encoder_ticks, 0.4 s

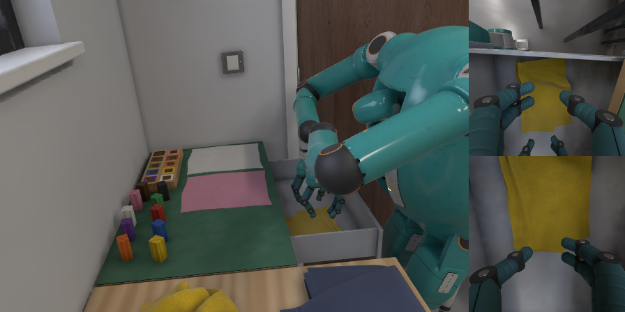R joints 48 52 -71 126 53 -85 79, 283 -161 755, 1 0 -100, 100 6 1, 40, tips 0 -29 146, 12 28 147, -12 28 147. L joints 76 29 -85 116 -113 82 104, 286 4 804, 1 0 -100, 100 0 1, 34, tips 0 26 145, 12 -25 147, -12 -25 147. Torso joints 483. Base. Camera 522 912 1415, 0 -91 -41, -99 5 -10
2599,2643,1244,3483,2648,1077,2948,40,0,-29,146,12,28,147,-12,28,147,2918,2378,1077,3366,760,2986,3229,34,0,26,145,12,-25,147,-12,-25,147,483,0,0,2048

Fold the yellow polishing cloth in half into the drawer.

2571,2623,1211,3429,2599,1123,2895,40,0,-29,146,12,28,147,-12,28,147,2918,2378,1077,3366,760,2986,3229,35,0,26,145,12,-26,147,-12,-25,146,483,0,0,2048
